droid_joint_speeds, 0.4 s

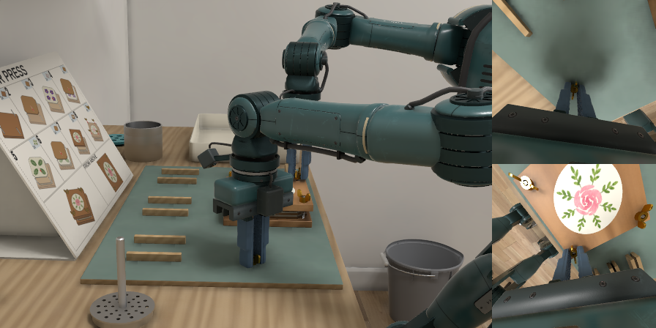R joints 97 25 -100 102 -85 81 4, 427 -57 67, 0 0 -100, 95 -30 -1, 14. L joints 81 42 -87 88 -96 87 -5, 514 224 21, -1 0 -100, -77 -64 0, 14. Torso joints 311. Base. Camera 530 1041 392, 0 -96 -27, -100 0 2

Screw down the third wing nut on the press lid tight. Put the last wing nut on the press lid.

[0.00, 0.00, 0.00, 0.00, 0.00, 0.00, 0.00, 1.00, 0.04, 0.01, 0.02, 0.01, 0.02, 0.04, 0.00, 1.00, 0.000, 0.000, 0.000, 0.000]
